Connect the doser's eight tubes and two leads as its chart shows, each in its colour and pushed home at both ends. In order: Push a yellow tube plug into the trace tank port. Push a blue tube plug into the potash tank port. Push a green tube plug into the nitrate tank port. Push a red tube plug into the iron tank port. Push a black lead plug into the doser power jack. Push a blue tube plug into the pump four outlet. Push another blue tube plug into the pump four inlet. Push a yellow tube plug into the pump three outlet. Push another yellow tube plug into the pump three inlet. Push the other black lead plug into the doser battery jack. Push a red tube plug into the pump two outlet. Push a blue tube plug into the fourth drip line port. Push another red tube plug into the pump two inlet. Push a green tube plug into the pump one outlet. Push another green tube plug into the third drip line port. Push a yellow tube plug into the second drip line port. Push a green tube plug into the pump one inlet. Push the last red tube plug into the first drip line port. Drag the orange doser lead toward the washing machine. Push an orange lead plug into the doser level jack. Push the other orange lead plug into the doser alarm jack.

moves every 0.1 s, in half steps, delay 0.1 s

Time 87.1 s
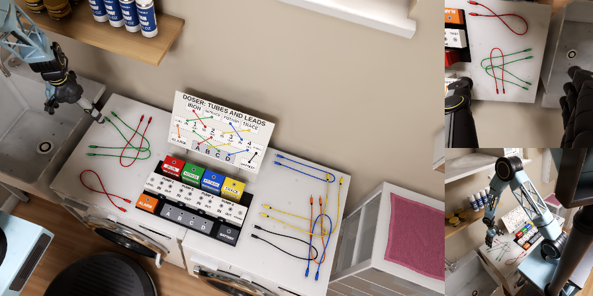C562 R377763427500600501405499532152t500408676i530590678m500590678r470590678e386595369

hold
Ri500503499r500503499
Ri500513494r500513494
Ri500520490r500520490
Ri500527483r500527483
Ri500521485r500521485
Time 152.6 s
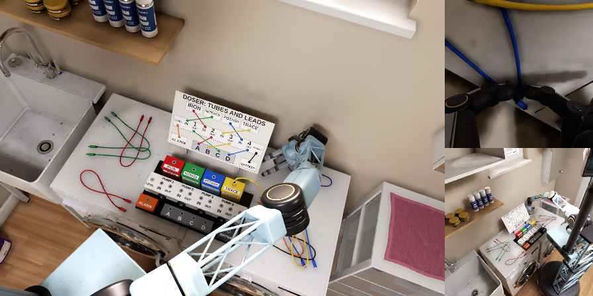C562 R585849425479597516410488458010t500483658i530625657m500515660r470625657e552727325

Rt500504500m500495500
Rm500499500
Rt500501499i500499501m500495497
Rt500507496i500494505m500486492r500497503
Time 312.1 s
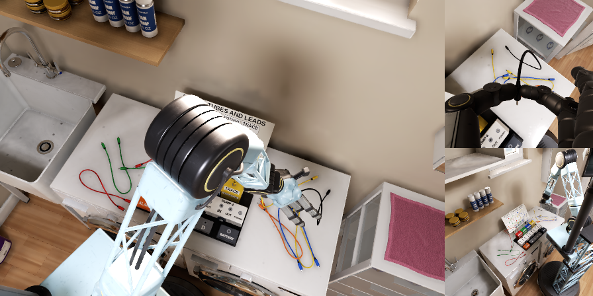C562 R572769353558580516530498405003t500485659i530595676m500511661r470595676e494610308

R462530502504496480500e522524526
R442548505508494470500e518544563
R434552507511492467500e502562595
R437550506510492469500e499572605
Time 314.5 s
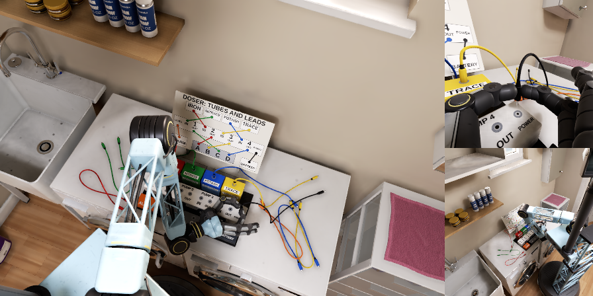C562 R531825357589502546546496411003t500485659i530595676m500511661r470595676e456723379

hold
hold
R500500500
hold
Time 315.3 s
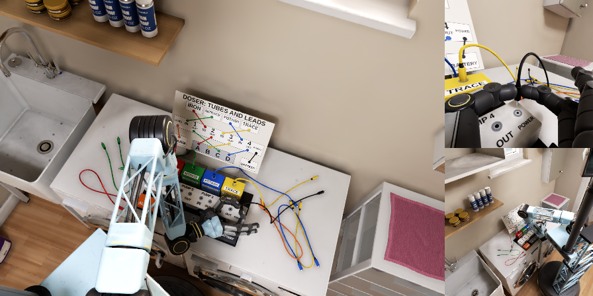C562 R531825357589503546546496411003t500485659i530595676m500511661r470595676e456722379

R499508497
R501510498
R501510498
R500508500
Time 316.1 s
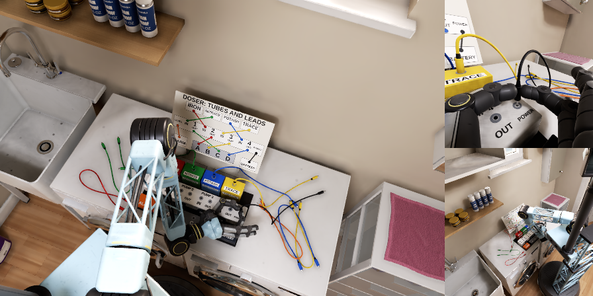C562 R531829356589504546546496411003t500485659i530595676m500511661r470595676e456725379

R501510498
R499510497
R499512497
R501514498e508514498
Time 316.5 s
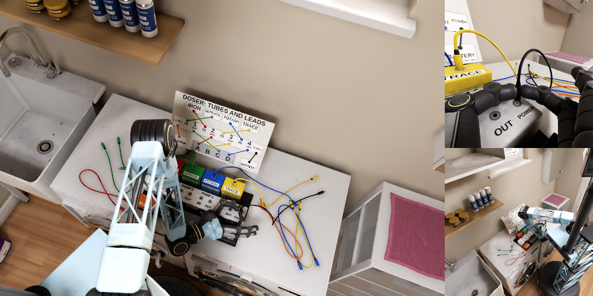C562 R531831356589504546546496411003t500485659i530595676m500511661r470595676e456728379

R501516498
R501518498
R498518499t500515489m500475482
R500516500
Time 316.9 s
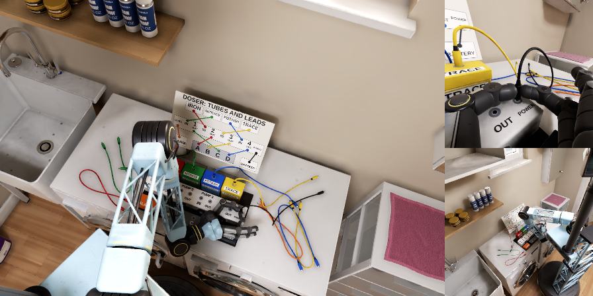C562 R531832356589504546546497411003t500485659i530595676m500511661r470595676e457729379

hold
hold
hold
hold
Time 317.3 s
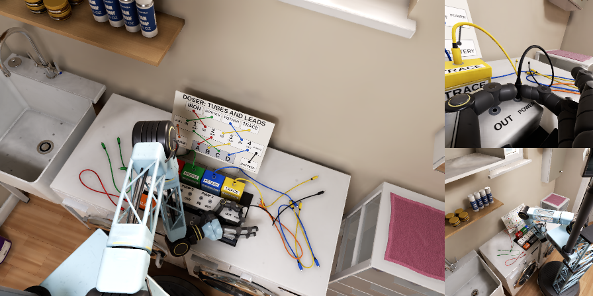C562 R531833356589505546546496411003t500485659i530595676m500511661r470595676e457728379

R502500501500500500500
hold
hold
hold
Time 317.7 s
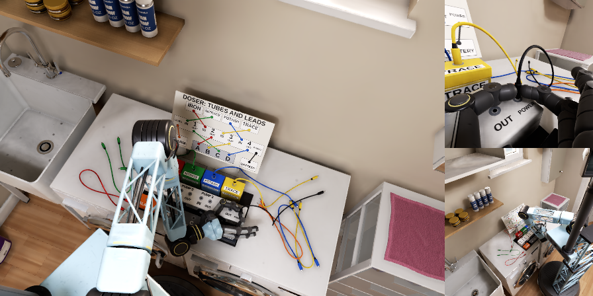C562 R531833356589506546546496411003t500485659i530595676m500511661r470595676e457728379

R500500500500500500500
hold
hold
hold
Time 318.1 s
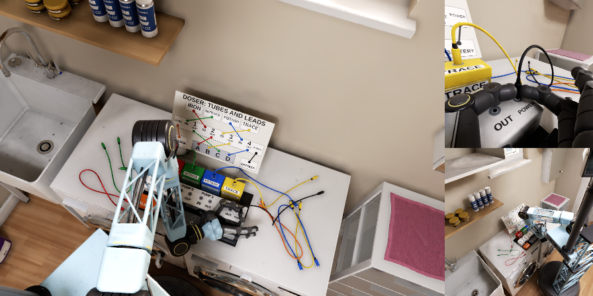C562 R531833356589506546546497411003t500485659i530595676m500511661r470595676e457728379

Rt500512493m500481488
Rt500504498m500493497
Rt500499500m500499500
Rm500501500
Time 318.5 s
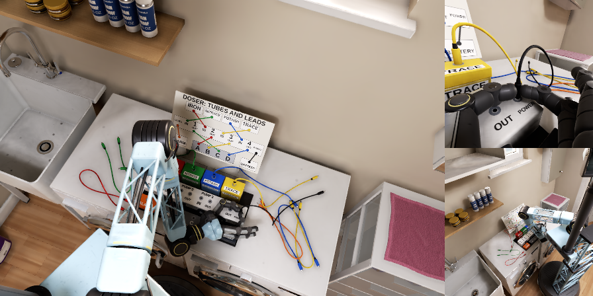C562 R531833356589506546546497411003t500485659i530595676m500511661r470595676e457728379

Rt500499500
Rt500498500m500501500
Rt500496500m500503500
Rt500494499i500510495m500508499r500510495
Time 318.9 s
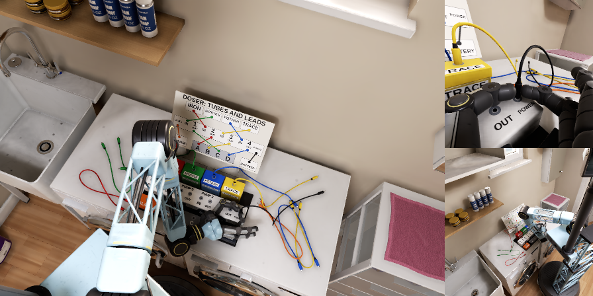C562 R531833356589506546546496411006t500483659i530595676m500513661r470595676e457728379

Rt500497499i500517491m500508499r500517491
Ri500517490m500504499r500517490
Ri500516489m500500499r500516489
R506500501i500514490m500498500r500513490
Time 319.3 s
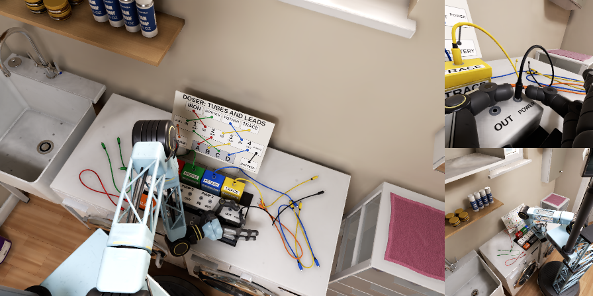C562 R531833356589506546546496411017t500479658i530611667m500520660r470611667e457728379

R511498501i500511492r500510493
R512492502499498502500i500506495r500506495
R512488502498498503500
R508490502i500502498r500501499
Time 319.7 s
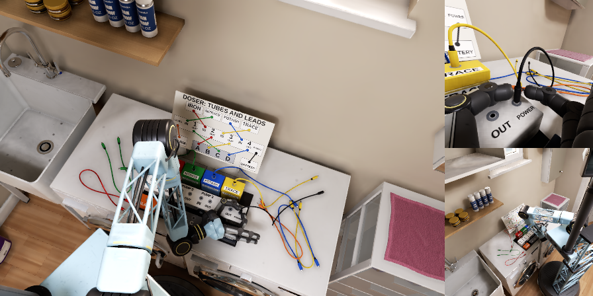C562 R533832357588507546547496412015t500479658i530623659m500518660r470623658e458727379

Rr500501499
hold
hold
R501498498
R503492499499500502500
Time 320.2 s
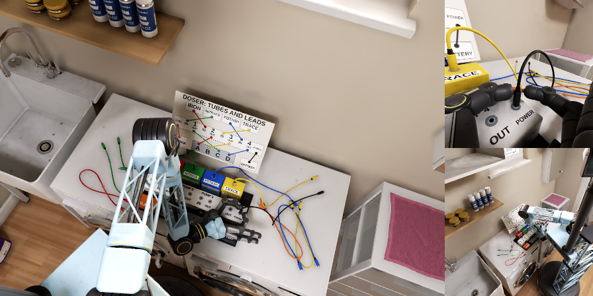C562 R534831357588507546547496412015t500479658i530623659m500518660r470624657e458725379

R503490499t500502500i500502498m500497500
Rt500505500m500495500
R500498500m500495500
Rt500499500m500495500
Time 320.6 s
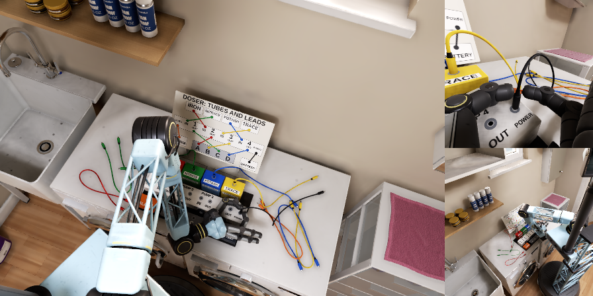C562 R534830357588508546547496412010t500481658i530622659m500515660r470624657e458723379

Rm500495500
Rt500501499m500498499
Rt500506497i500500499m500494496r500496504
Rt500508496i500495504m500493495r500493506
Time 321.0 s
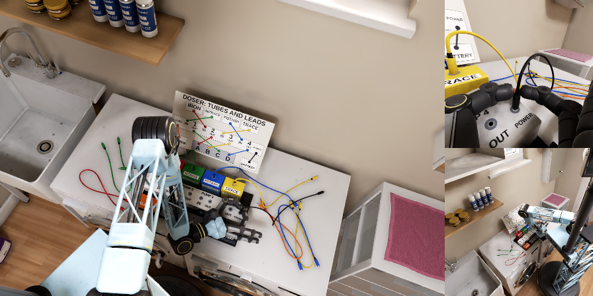C562 R534830357588508546547496412007t500481658i530622660m500511660r470624657e458723379

Ri500492506r500493506
Rt500507498i500493505m500492496r500492506
Ri500496503m500491496r500492506
R498502499t500507497i500499500m500490495r500492506
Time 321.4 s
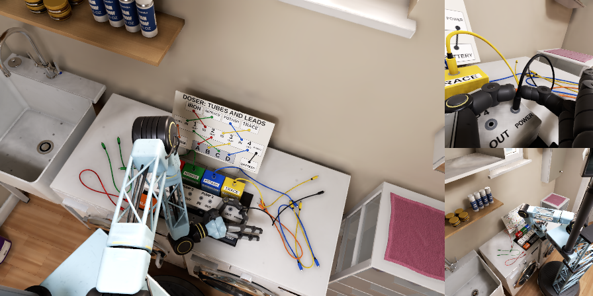C562 R534829357588508546547496412004t500483657i530608670m500511659r470615664e458723379

R498506499i500501499r500492505
R500508500t500508496m500487493r500492505
R500512500t500509495i500503498m500485492r500492505
R498516499501500503500t500510494m500483490r500492505
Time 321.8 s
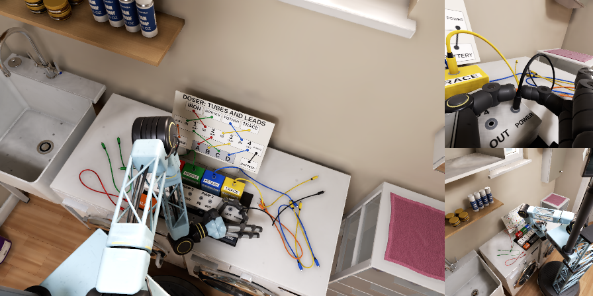C562 R534830357588508546547496412004t500484657i530604673m500511660r470606671e458723379

R498518499t500512494m500481489r500494503
R498518499m500480488r500497501
R498518499t500512494r500499500
R498520499r500497501
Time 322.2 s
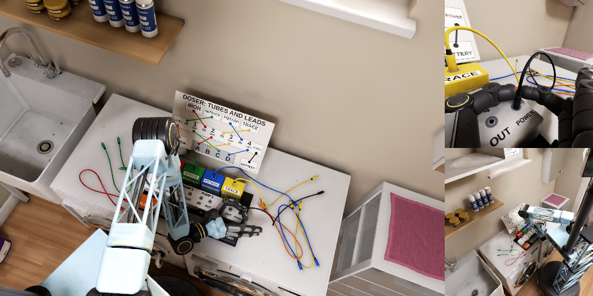C562 R534831357588509546547497412003t500484657i530604673m500511659r470599675e458724379

R498522499r500496501e505518498
R500500500e497498501
Re493496501
hold
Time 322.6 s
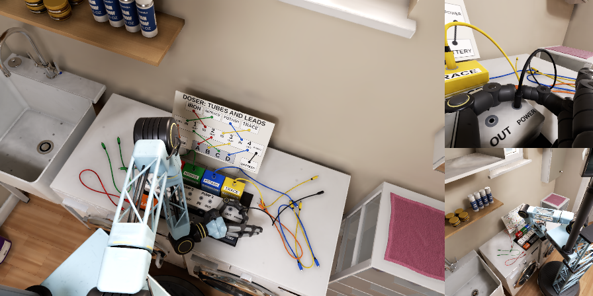C562 R535832358588510546547497412000t500486657i530604673m500508659r470595676e458724379

Rt500512494m500483489
hold
hold
R499500497t500512494m500482488
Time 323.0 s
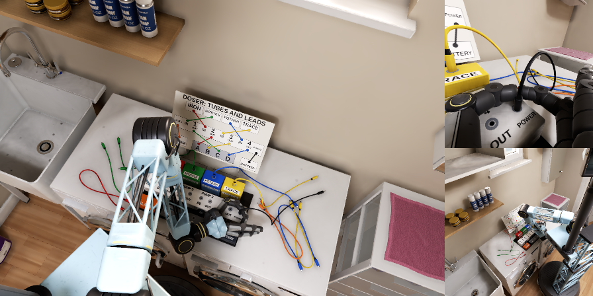C562 R535832358588509546547497412000t500488657i530604673m500506659r470595676e458724379

R499500497
hold
Rt500512493m500481487
Rt500511494i500505497m500482488r500501500
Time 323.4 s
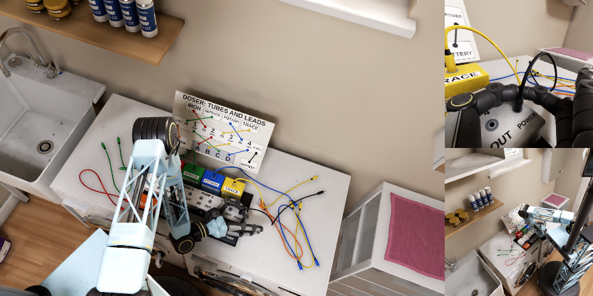C562 R535831358588509546547497412000t500489657i530605673m500506659r470595676e458724379

Rt500505496i500510493m500491493r500510496
Rt500494500i500516488m500506498r500518490
Rt500488501i500513490m500515501r500522487
Rm500515501r500518487
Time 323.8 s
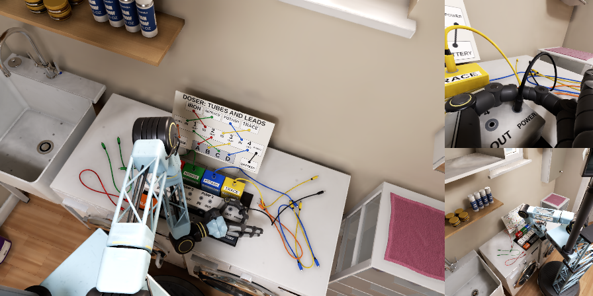C562 R535831358588509546547497412000t500486657i530614666m500509659r470608670e458724379

Rt500491501m500511501r500513490
Rt500496500i500505496m500504500r500505496
Rt500499500i500505496m500501500
Ri500505496m500499500r500503497
